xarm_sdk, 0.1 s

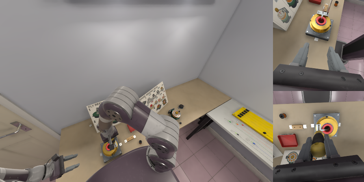R 293 13 255, 0 0 -100, -14 99 0, 32. L 294 262 206, 13 -68 -72, -99 -13 -5, 50. Base. Camera 15 -35 938, 65 -33 -69, -45 -89 0
right.set_servo_cartesian([292.9, 12.7, 254.9, 179.9, 0.3, -171.8])
right.set_gripper_position(289)
left.set_servo_cartesian([294.5, 262.2, 205.7, -176.0, -44.0, -85.4])
left.set_gripper_position(454)
base.move(0.0, 0.0, 0.0)

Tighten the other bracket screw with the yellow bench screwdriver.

right.set_servo_cartesian([292.7, 14.2, 253.3, 179.6, 0.4, -196.8])
right.set_gripper_position(3)
left.set_servo_cartesian([294.6, 262.4, 205.7, -176.0, -44.0, -85.4])
